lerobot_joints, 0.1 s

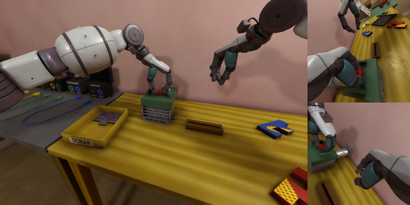R joints 142 55 -79 105 80 -75 37, 789 -215 217, 10 3 -99, 96 27 10, 15, tips 21 40 153, 30 76 154, 6 76 154. L joints 135 34 -81 83 112 -71 -26, 818 32 146, 0 0 -100, -25 97 0, 22, tips 25 -35 153, 29 -80 155, 5 -76 154. Torso joints 279. Base. Head 5 27. Camera 270 9 355, 89 8 -45, 9 -100 0
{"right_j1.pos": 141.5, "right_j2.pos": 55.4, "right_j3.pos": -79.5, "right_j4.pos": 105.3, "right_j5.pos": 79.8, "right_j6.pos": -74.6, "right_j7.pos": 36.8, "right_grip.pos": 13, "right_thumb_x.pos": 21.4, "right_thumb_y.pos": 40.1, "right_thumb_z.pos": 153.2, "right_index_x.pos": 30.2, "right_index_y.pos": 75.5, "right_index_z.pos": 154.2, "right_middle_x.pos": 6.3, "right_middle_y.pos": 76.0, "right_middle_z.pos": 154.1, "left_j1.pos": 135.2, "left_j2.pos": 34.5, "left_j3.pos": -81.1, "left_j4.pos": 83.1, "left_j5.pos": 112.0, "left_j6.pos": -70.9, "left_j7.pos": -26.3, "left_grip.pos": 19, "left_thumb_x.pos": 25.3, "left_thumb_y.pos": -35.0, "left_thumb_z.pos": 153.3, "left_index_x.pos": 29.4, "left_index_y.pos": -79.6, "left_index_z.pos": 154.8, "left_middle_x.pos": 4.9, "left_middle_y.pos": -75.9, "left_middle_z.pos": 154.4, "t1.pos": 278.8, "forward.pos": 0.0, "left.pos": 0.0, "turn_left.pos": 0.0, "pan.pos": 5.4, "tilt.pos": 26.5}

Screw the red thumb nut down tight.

{"right_j1.pos": 141.6, "right_j2.pos": 55.4, "right_j3.pos": -79.4, "right_j4.pos": 105.4, "right_j5.pos": 79.8, "right_j6.pos": -74.7, "right_j7.pos": 36.8, "right_grip.pos": 13, "right_thumb_x.pos": 21.7, "right_thumb_y.pos": 39.8, "right_thumb_z.pos": 153.2, "right_index_x.pos": 30.2, "right_index_y.pos": 75.9, "right_index_z.pos": 154.2, "right_middle_x.pos": 6.4, "right_middle_y.pos": 75.8, "right_middle_z.pos": 154.1, "left_j1.pos": 135.2, "left_j2.pos": 34.5, "left_j3.pos": -81.0, "left_j4.pos": 83.1, "left_j5.pos": 112.2, "left_j6.pos": -71.1, "left_j7.pos": -26.5, "left_grip.pos": 19, "left_thumb_x.pos": 25.6, "left_thumb_y.pos": -35.5, "left_thumb_z.pos": 152.7, "left_index_x.pos": 29.4, "left_index_y.pos": -80.6, "left_index_z.pos": 154.8, "left_middle_x.pos": 5.4, "left_middle_y.pos": -76.2, "left_middle_z.pos": 154.0, "t1.pos": 278.9, "forward.pos": -0.1, "left.pos": 0.0, "turn_left.pos": 0.0, "pan.pos": 5.4, "tilt.pos": 26.5}
